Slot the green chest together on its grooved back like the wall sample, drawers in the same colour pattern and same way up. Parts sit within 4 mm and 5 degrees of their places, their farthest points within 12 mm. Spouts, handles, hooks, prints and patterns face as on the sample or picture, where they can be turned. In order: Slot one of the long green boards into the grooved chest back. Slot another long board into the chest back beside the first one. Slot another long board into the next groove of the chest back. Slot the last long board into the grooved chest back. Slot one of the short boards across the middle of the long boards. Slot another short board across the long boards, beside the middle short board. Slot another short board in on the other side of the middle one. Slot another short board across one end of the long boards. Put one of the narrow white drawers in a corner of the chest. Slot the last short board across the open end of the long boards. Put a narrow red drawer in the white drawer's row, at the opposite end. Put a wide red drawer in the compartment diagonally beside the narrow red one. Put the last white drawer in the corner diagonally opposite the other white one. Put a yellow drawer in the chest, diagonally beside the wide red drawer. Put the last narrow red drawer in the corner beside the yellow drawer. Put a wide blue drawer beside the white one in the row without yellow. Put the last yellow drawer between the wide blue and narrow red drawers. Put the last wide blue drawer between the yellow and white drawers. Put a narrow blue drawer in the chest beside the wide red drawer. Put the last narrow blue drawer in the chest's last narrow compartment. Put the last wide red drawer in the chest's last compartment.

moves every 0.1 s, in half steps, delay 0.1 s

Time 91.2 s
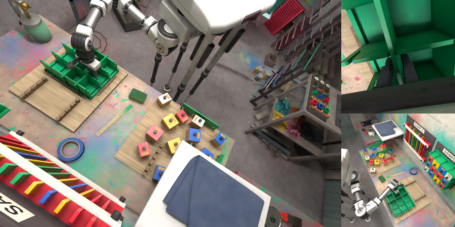C566 R437703378501600498414502550020e457646467

R500472500
R500444500
R500424500
R502420497
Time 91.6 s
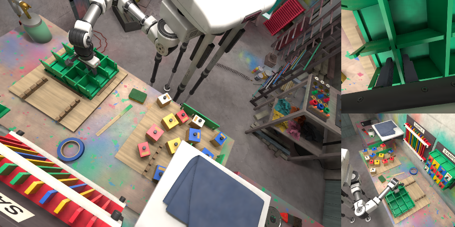C566 R437696378501600498414502550020e458644467

R508432491
R526456471497500501500
R546478450494500503500
R568496428492500505500
